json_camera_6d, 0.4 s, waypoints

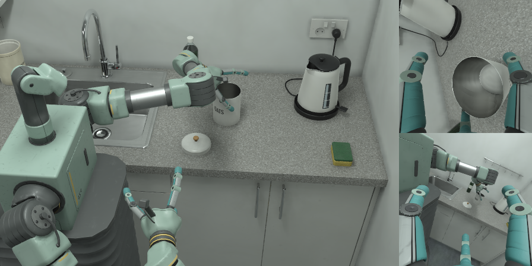R -100 151 1249, -10 -60 79, 99 2 14, 142, tips 0 -82 147, 71 41 147, -71 41 147. L 120 -165 1891, 71 33 62, -2 89 -45, 142, tips 0 83 146, 72 -42 146, -71 -42 147. Camera 2174, -2 -75 -66
{"right": {"position": [-0.100, 0.151, 1.249], "rotation": [0.105, -0.798, -0.593, 0.989, 0.024, 0.143], "gripper": 0.142, "thumb": [0.000, -0.082, 0.147], "index": [0.071, 0.041, 0.147], "middle": [-0.071, 0.041, 0.147]}, "left": {"position": [0.120, -0.165, 1.891], "rotation": [0.703, -0.309, -0.641, -0.022, 0.891, -0.453], "gripper": 0.142, "thumb": [0.000, 0.083, 0.146], "index": [0.072, -0.042, 0.146], "middle": [-0.071, -0.042, 0.147]}}

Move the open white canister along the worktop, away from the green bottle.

{"right": {"position": [-0.100, 0.151, 1.249], "rotation": [0.104, -0.798, -0.594, 0.990, 0.023, 0.142], "gripper": 0.142, "thumb": [0.000, -0.082, 0.147], "index": [0.071, 0.041, 0.147], "middle": [-0.071, 0.041, 0.147]}, "left": {"position": [0.121, -0.166, 1.892], "rotation": [0.701, -0.311, -0.642, -0.019, 0.892, -0.452], "gripper": 0.128, "thumb": [0.000, 0.070, 0.146], "index": [0.061, -0.035, 0.146], "middle": [-0.060, -0.035, 0.147]}}
